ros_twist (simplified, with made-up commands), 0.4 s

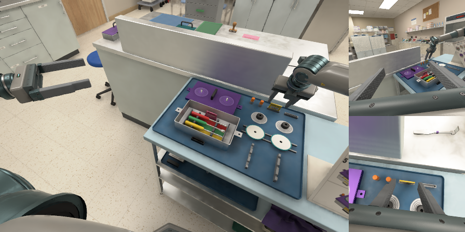R 794 -254 76, 42 -8 -90, -18 -98 0, 63. L 448 436 306, 72 -69 -7, -69 -72 4, 128. Base. Camera 128 26 599, 62 21 -76, 32 -95 0

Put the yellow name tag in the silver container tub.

right_twist: {linear: {x: 0.000, y: 0.001, z: 0.000}, angular: {x: 0.00, y: 0.00, z: 0.00}}
right_gripper: {position: 0.063}
left_twist: {linear: {x: 0.000, y: 0.001, z: 0.000}, angular: {x: 0.00, y: 0.00, z: 0.00}}
left_gripper: {position: 0.128}
cmd_vel: {linear: {x: 0.000, y: 0.000}, angular: {z: 0.000}}
